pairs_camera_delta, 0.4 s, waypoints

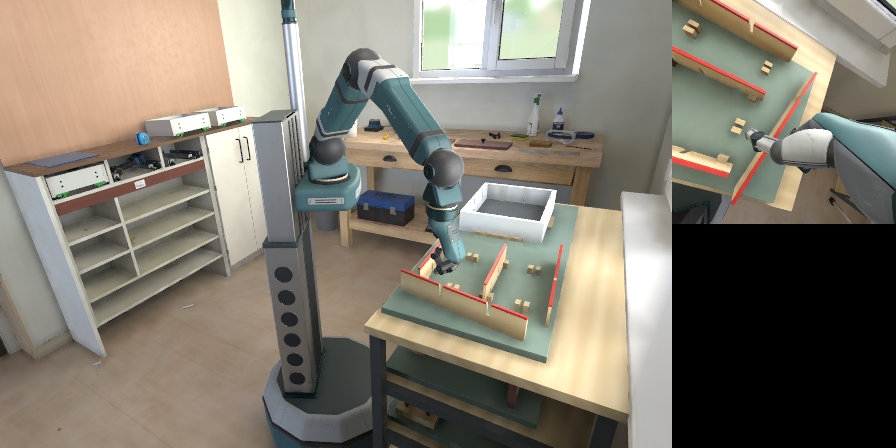R 217 91 902, -32 56 76, 53 77 -35, 0, tips 73 45 108, 21 65 126, 5 39 65. Base. Camera 588, -6 -92 -40

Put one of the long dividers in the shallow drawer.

position x=+0 y=+7 z=+4 rotation rx=+0.0 ry=-1.7 rz=-0.7 thumb thumb_x=+0 thumb_y=+0 thumb_z=+0 index index_x=+0 index_y=+0 index_z=+0 middle middle_x=+0 middle_y=+0 middle_z=+0 | base forward=+0 left=+0 turn_left=+0.0
